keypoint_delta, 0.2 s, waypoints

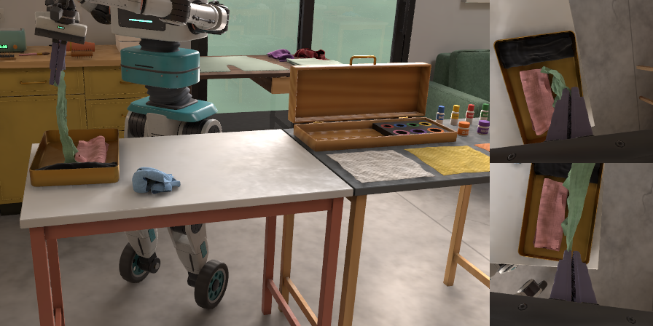R -571 347 1775, 7 96 -27, -98 1 -21, 2. L -522 346 1561, -20 98 -4, -96 -20 -20, 2. Base. Camera 618, 1 35 94, 100 -3 0

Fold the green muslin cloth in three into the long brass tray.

R481515495494500499502500501 L479515495506501501498499499 B500500500
